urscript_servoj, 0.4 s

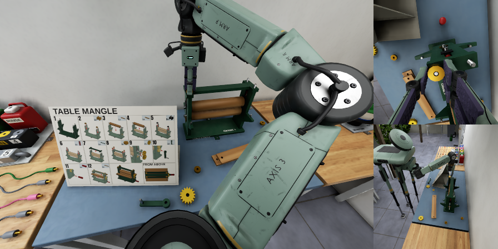R joints 65 120 -71 86 -59 108 -44, 689 -111 274, 0 0 -100, 97 -25 0, 25. Torso joints 599. Base. Camera 237 -15 514, 72 -13 -68, -18 -98 0
servoj([1.1305, 2.1027, -1.2410, 1.5002, -1.0311, 1.8850, -0.7715])
rq_move(202)
set_torso([0.599])
set_base([0.000, 0.000, 0.0000])

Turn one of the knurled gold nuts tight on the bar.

servoj([1.1253, 2.1111, -1.2518, 1.4882, -1.0258, 1.8835, 0.0941])
rq_move(222)
